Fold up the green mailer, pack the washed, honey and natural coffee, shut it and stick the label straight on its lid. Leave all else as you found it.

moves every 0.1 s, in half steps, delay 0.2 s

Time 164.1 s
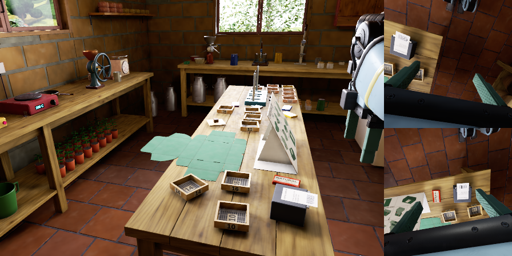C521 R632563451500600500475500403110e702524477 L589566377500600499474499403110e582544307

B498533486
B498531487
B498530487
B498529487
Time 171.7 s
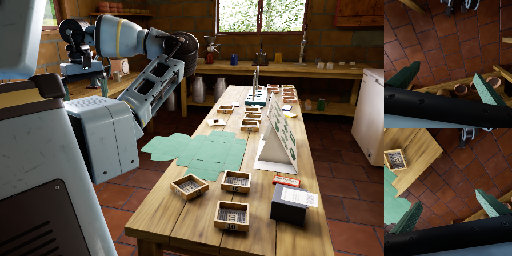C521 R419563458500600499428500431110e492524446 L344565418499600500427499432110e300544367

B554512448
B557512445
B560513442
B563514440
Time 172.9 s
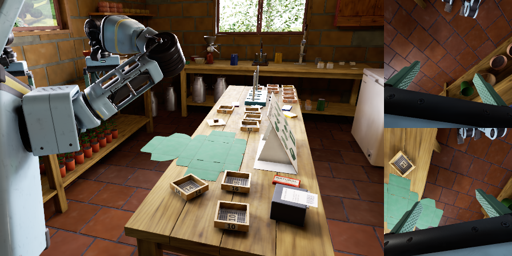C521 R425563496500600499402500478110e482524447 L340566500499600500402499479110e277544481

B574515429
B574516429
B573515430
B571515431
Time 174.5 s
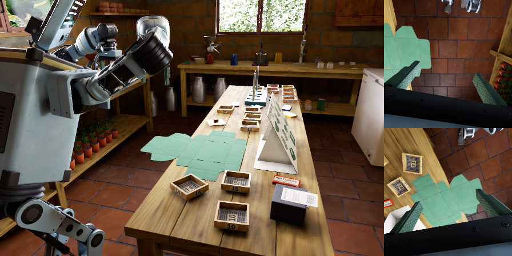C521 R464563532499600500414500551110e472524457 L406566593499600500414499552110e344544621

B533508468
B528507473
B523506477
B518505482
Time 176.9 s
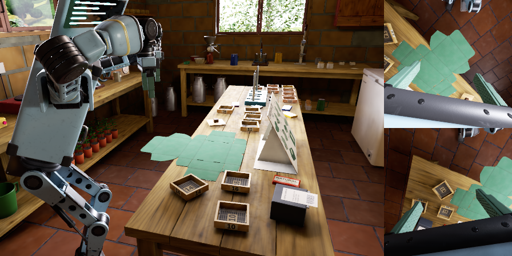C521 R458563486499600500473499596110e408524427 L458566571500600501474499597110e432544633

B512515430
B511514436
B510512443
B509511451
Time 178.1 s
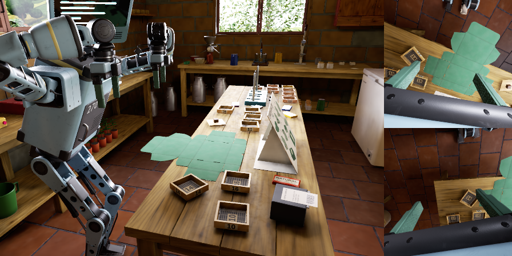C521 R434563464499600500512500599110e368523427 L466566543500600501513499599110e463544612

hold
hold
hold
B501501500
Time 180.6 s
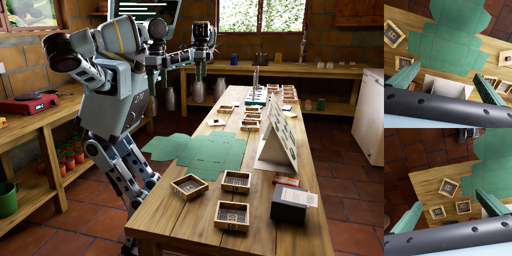C521 R470563499499600500524500597110e401523471 L512566573500600501525499597110e518544642

hold
hold
hold
hold
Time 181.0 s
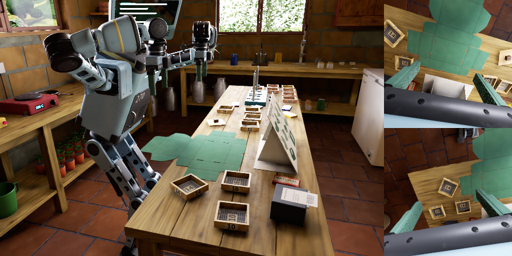C521 R470563499500600501524500597110e400523471 L512566573500600501526499597110e518544642

hold
hold
L500518513500520500460e506498522
L503540530500544500460e511492550
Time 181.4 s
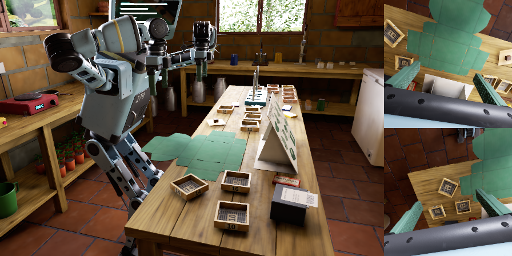C521 R470563499500600500524500597110e401523471 L512566573500600501526499597110e518544642

L506562548500568500460e514486575
L505574560500588500460e511480590
L504586567500596500460e511502590
L504586567500598500460e513536576
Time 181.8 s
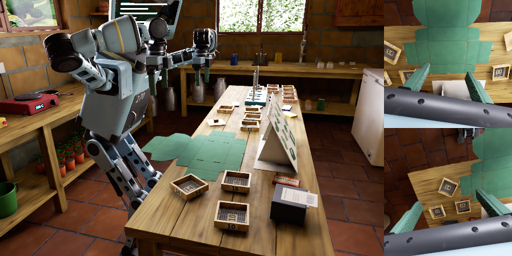C521 R470563499500600501524500597110e401523471 L513578582501600501566499575060e521542656

L504588567501598502460e514562569
L505582564501598502469e508562567
L505584564501598502500e503562565
L504582563500598500500e497558566
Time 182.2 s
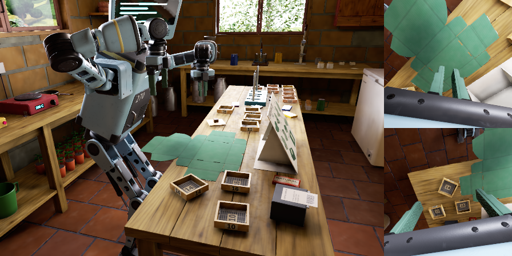C521 R470563499499600501524500597110e401524471 L514597596500600500599500512002e523552672

L503584565500598500500e491554569
L505584564500598500500e486550567
L505586564500600500500e481546567
L504582563500600500500e477546567
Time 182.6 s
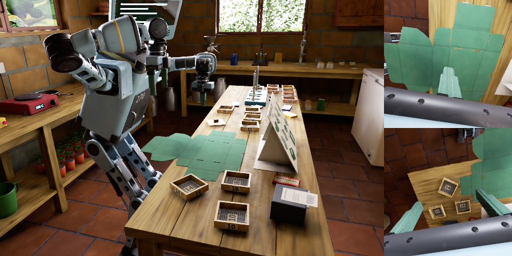C521 R470563499500600501524500597110e401524471 L514615610500600500582500443000e521564687

L504582563500598500500e472548562
L504580563499598498500
L504576558499592498500
L502570555502584499500
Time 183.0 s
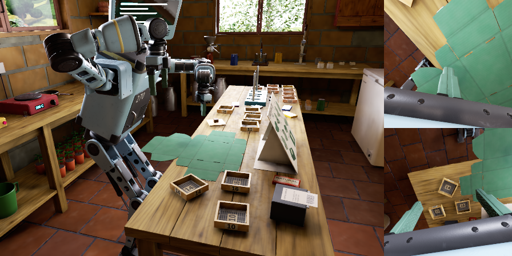C521 R470563499500600501524500597110e401523471 L516632623500600500523500403000e516574701

L503554543502566499500
L502536528500546500500
L501518515500524500500
hold
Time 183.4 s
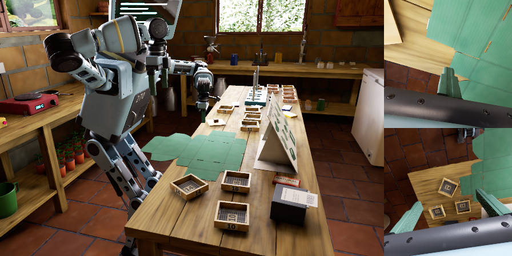C521 R470563499500600501524500597110e401523471 L516644633500600500474500403000e511577709

L500500500500502500500
hold
hold
hold
R500500500500502500500
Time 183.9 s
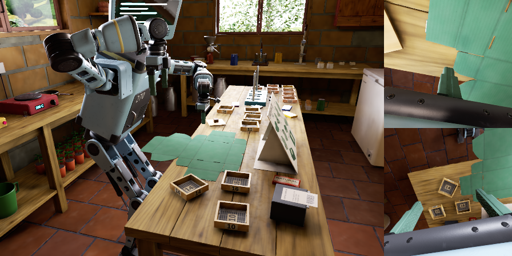C521 R470563499500600500524500597110e401523471 L516645633500600500470500405000e510578709

R501502497502504499500
R502506495504508498500
R502510490505514497500
R503512488507520497500
R505516487509524496500
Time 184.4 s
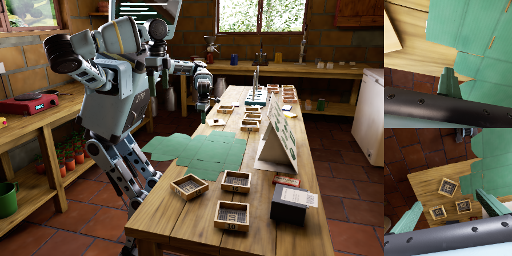C521 R470564498501600503530497595110e400525470 L516645633500600500470500405000e510578709

R506518486511528495500e486528489
R506524484513534494500e483534488
R507526483515538495500e481542485
R510532484518540496500e488548484
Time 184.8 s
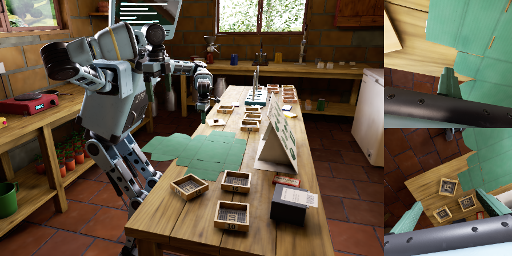C521 R471568495506599510549489586110e397532467 L516645633500600500470500405000e510578709

R514536484521542497500e488552484
R516540488522546496500e489558486
R519542493526548499500e493562486
R523548498528548502500e497568486
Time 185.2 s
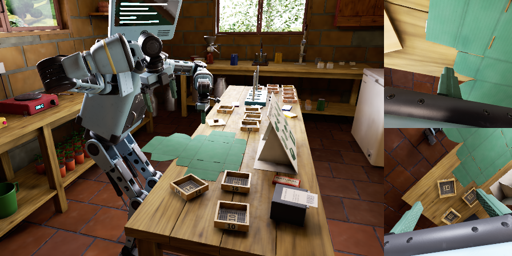C521 R474576492514597522573475564110e394543464 L516645633500600500470500405000e510578709

R528550502530550503500e505572488
R534554510531550505500e508578489
R538554519535550508500e516578492 Le500500500
R543558528537548511500e522578496
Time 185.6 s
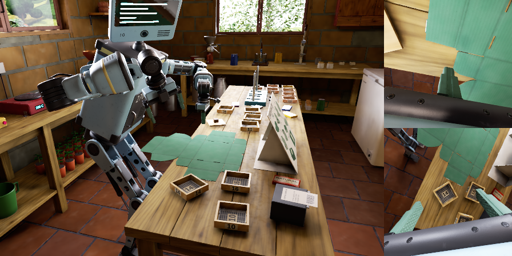C521 R480586493522590536591467526110e395558461 L516645633500600500470500405000e510578709

R548556539538546515500e533580499
R552552552539544517500
R555550562538542519500
R555550571537540526500e554572511
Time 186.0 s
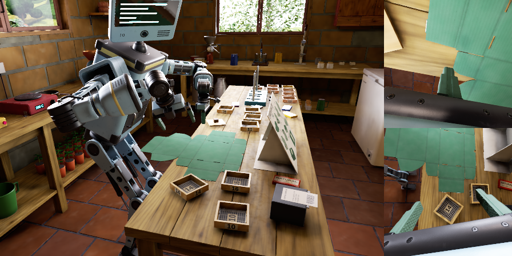C521 R490598501528581552596476486110e402575461 L516645633500600500470500405000e510577709

R553544577535536530500e560562513
R552542584533534531500e565560520
R547540588528532535500e567552523
R542536586523528538500e569540524
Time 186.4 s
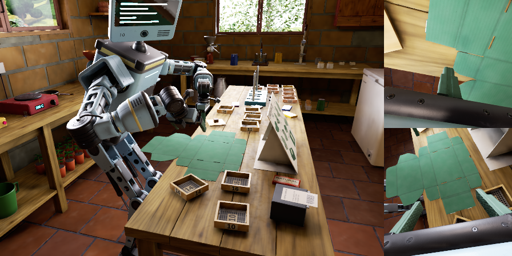C521 R502608518528572564590504457110e415590464 L516645633500600500470500405000e510578709

R536536583517526540500e572532525
R530538581510526544500e570524526
R527538574503526543500e571514528
R522538567499524543500e569508529
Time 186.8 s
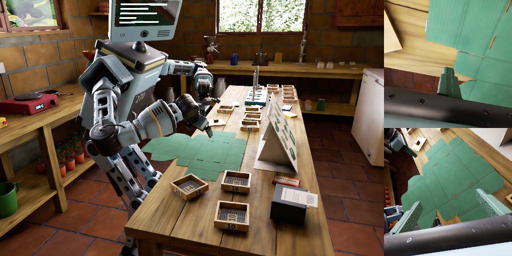C521 R510616536519571568574535443110e430597470 L516645633500600500470500405000e510578709

R516540561491524542500e568504529
R515538555486526540500e566496530
R513536549483526537500e564490531
R511534541481526534500e559486529
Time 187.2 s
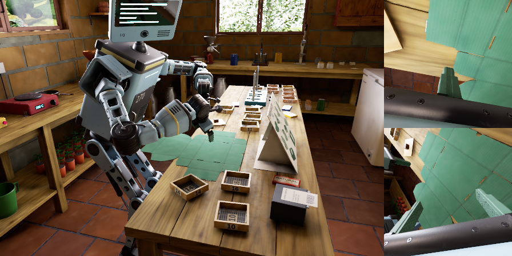C521 R514624550508579561548551429110e445598476 L516645633500600500470500405000e510578709

R509532538477528531500e557484530
R510530531476528527500e554482529
R510528524475528521500e550480529
R510526520473526518500e545478529
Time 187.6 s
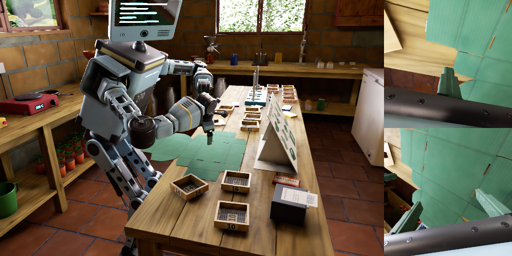C521 R516631558499588547521546414110e458595483 L516645633500600500470500405000e510578709

R510520515473526513500e543476530
R510518511474526510500e540476527
R510516506475524508500e535476525
R511514504476524505500e532476525
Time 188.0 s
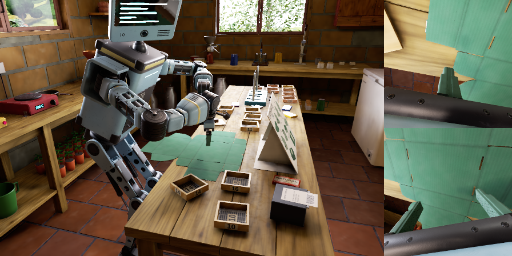C521 R518636561497596528498528404110e467590489 L516645633500600500470500405000e510578709

R512510501477522502500e528476522
R511510499480520501500e524480522
R510506497482516500500e520480519
R508506498484514499500e517484516
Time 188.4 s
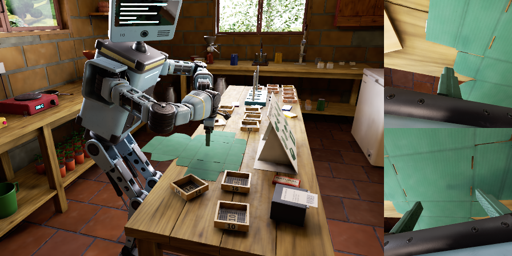C521 R521639561498599512482512402110e473585494 L516645633500600500470500405000e510578709

R507504497488512499500e515488513
R507502497490510498500e511488508
R505502497492508497500e508490507
R502500499495506498500
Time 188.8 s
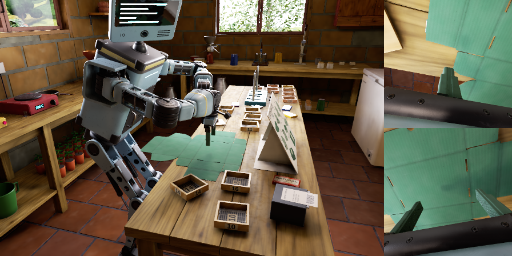C521 R522640560499600502472502404110e476582497 L516645633500600500470500405000e510578709

hold
R500500500
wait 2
R500520500500500500490 L500514500
R498544501 L497532499
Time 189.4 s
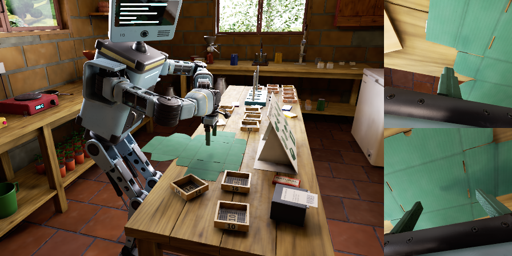C521 R523640560500600500470500405110e477581498 L516645633500600500470500405000e510578709

R496570500 L497552499e501518493
R496582500500498500500 L496560497
R496574500 L497552499
R497550499 L498538501
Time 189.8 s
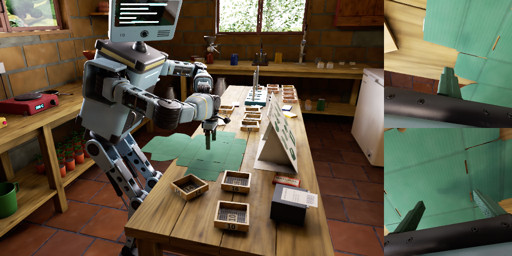C521 R522651560500600500470500405100e476588499 L516653633500600500470500405000e511582708

R498536501500500500500 L498530501
R498530501 L498528501
R500520500 L500518500
hold
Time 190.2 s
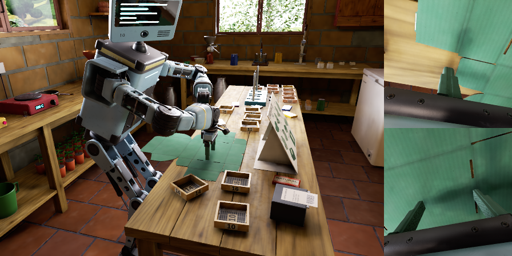C521 R522661560500600500471500404100e475592500 L515661633500600500470500405000e510585707

hold
R498512501 L500504491500508500500
R498510501 L499502485500516500500
L496502478
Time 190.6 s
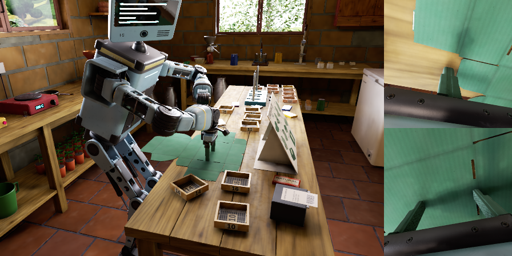C521 R522661560500600500471500404100e475592500 L515662633500600500470500405000e510585707

L496500478501504502500
L497496484504502513500
L498490487507502528500
R499510498 L499484489509500536500
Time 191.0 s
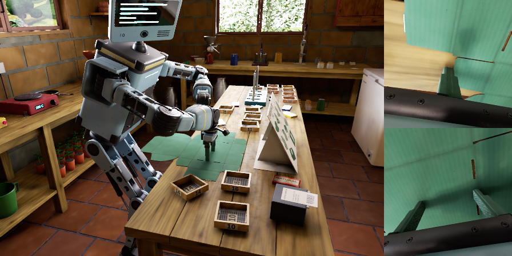C521 R522661561500600500471500404100e475592501 L514662630499600502463501407000e512586703

L499476489508498534500
L497468486506490522500
L495462480503482507500e510482484
L493460472503486501500
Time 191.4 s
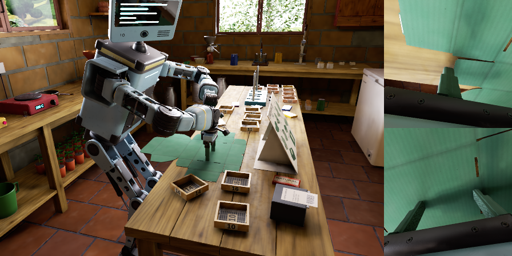C521 R522661561500600500471500404100e475592500 L514658629475597509464499407000e515585697

L493460468499494498500
L490466461497498495500
L486472449494500487500
L483484437491502482500
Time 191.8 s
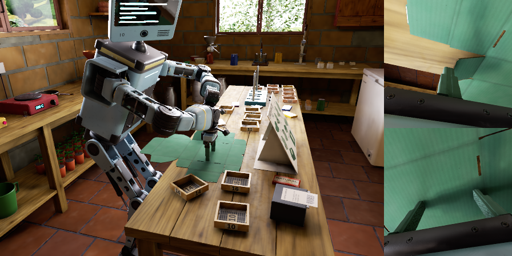C521 R522661560500600500471500404100e475592501 L512650624475596509472501404000e517581694

L479498426489504477500
L479516424490504476500
L480526432491502478500
L482542444495500485500e504522445
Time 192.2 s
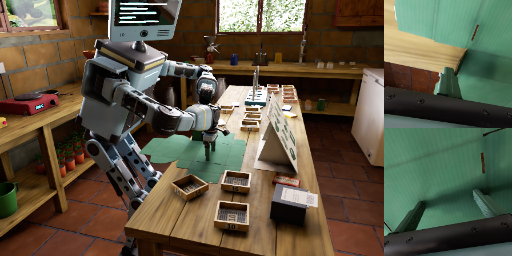C521 R522661561500600500471500404100e475592501 L508648611489599503471500404000e520582684

L487552455497500490500
L494548470
R497510499 L496534487499500498500
R498510505 L498518501
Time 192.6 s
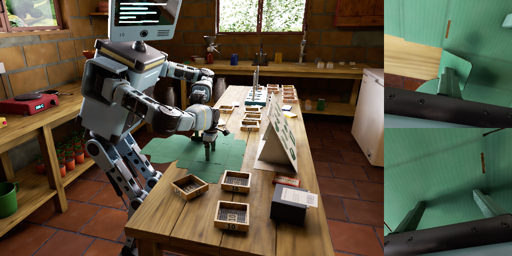C521 R522661561500600500471500404100e475592501 L505657600500600501470500405000e520588673

R495510513 L497506512
R493510523 L498502523
R492510533 L497502530
R492510537 L496502533
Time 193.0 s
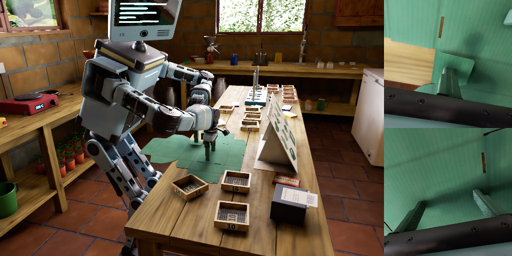C521 R522661562500600500471500404100e476592502 L504660600500600500470500405000e520589675

R492510535 L495500531
R493510528 L496500524
R494510521 L500498518
L502484519
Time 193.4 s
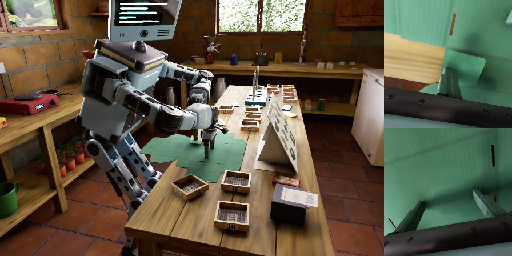C521 R521661568500600500471500404100e478593506 L503660607500600500470500404000e519588681

L509466527
L516448546
L523440565
L534448575
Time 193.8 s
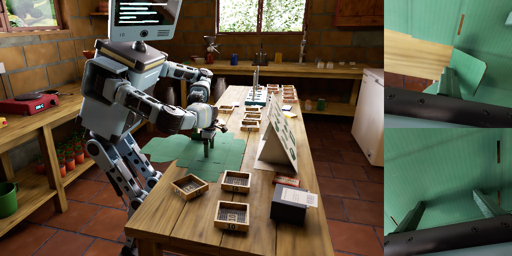C521 R521661570500600500471500404100e478593507 L504655612500600500470500404000e518584688

L550458576
L572474556
L589488532e492472529
L601498511
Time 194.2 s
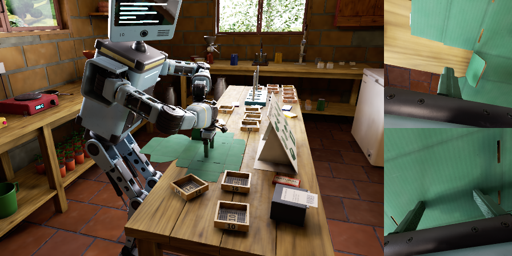C521 R521661570500600499471500404100e478593507 L513644627500600500470500404000e513576704

L601502498
L602504490
L604506490
L604506490
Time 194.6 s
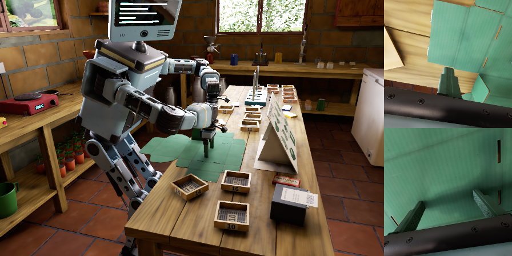C521 R521661570500600499471500404100e478593507 L534644629500600500470500405000e515574701

L602506490
L600512491e519502447
L594522492
L570544493
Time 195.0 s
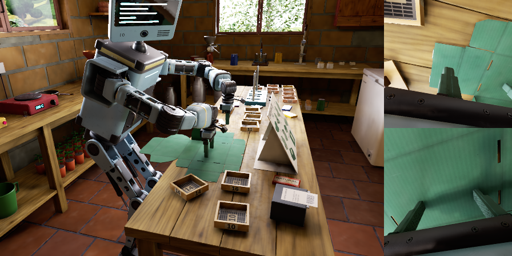C521 R521661570500600499471500404100e478593507 L556645627499600500470500405000e519575691

L538566497
L515564499
L504550500
L500536500
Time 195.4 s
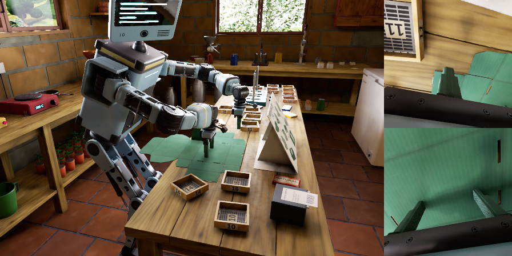C521 R521661570500600500471500404100e478593507 L569655625499600500470500404000e521581682

L500528500
L500518500
hold
hold
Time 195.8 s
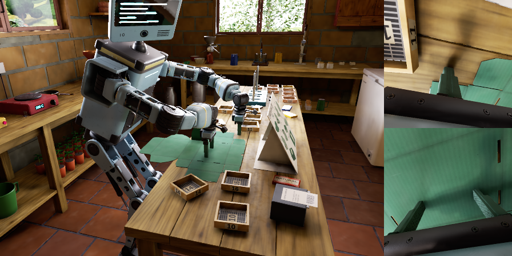C521 R521661570500600500471500404100e478593507 L569662625500600500470500404000e520584681

R498500492501498502500 L498498487500498500500
R500492478501496502500 L499494474500496500500
R504490449 L499494461
R503496434 L498498454e506496462
